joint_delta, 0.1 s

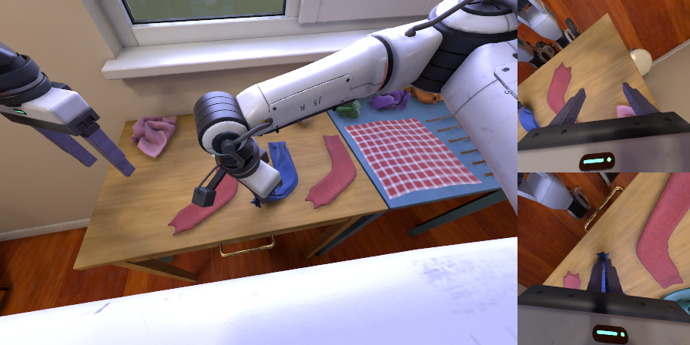R joints 99 11 -101 112 -88 92 -29, 346 -46 874, 8 -23 -97, 78 62 -8, 7. L joints 100 60 -87 110 99 -99 28, 421 282 968, 0 0 -100, 39 92 0, 90. Torso joints 318. Base. Head -8 55. Camera 141 -10 1276, 57 -8 -82, -14 -99 0

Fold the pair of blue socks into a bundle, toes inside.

R486559526488534481427498 B500500500
